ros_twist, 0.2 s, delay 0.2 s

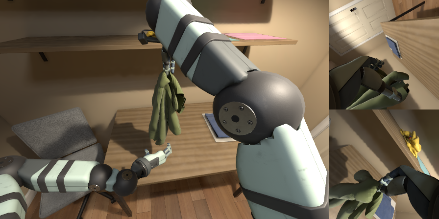R 593 -52 1342, 0 0 -100, 100 -1 0, 0, tips 13 29 105, 18 43 106, 4 40 106, -10 38 103. L 456 -1 1040, 91 0 -41, 0 100 -1, 81, tips 13 10 103, 18 -89 104, 3 -90 105, -11 -90 102. Base. Head -5 38. Camera 141 -6 1514, 78 -7 -62, -8 -100 0

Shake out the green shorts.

right_twist: {linear: {x: 0.000, y: 0.000, z: 0.000}, angular: {x: 0.00, y: 0.00, z: 0.00}}
right_gripper: {position: 0.000}
right_thumb: {thumb_x: 0.000, thumb_y: 0.000, thumb_z: 0.000}
right_index: {index_x: 0.000, index_y: 0.000, index_z: 0.000}
right_middle: {middle_x: 0.000, middle_y: 0.000, middle_z: 0.000}
right_ring: {ring_x: 0.000, ring_y: 0.000, ring_z: 0.000}
left_twist: {linear: {x: 0.073, y: -0.019, z: -0.050}, angular: {x: 0.03, y: -0.09, z: 0.00}}
left_gripper: {position: 0.081}
left_thumb: {thumb_x: 0.000, thumb_y: 0.000, thumb_z: 0.000}
left_index: {index_x: 0.000, index_y: 0.000, index_z: 0.000}
left_middle: {middle_x: 0.000, middle_y: 0.000, middle_z: 0.000}
left_ring: {ring_x: 0.000, ring_y: 0.000, ring_z: 0.000}
cmd_vel: {linear: {x: 0.000, y: 0.000}, angular: {z: 0.00}}
head: {pan: 0.00, tilt: 0.00}
